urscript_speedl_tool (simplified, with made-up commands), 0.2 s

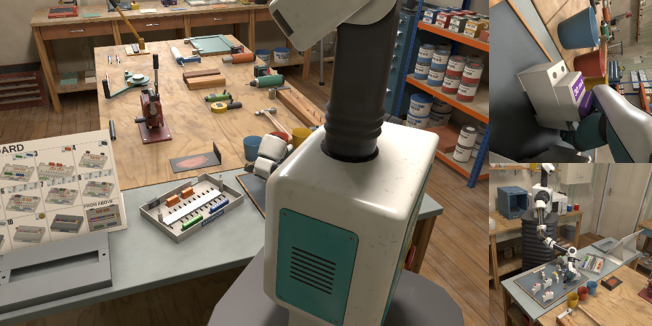R 159 782 1181, 55 83 9, -16 0 99, 3, tips 15 33 125, 16 59 126, 6 44 74, -10 40 66, -22 39 59. Base. Camera 812, 0 53 85, 100 1 0

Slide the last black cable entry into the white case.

speedl(in_tool([-0.007, 0.001, -0.011, 0.00, 0.00, 0.00]), a=5)
rq_move(255)
set_thumb([0.001, 0.033, -0.012])
set_index([0.005, -0.031, -0.011])
set_middle([0.005, 0.000, -0.015])
set_ring([0.000, 0.000, -0.016])
set_little([0.002, 0.001, -0.015])
set_base([0.000, 0.000, 0.00])
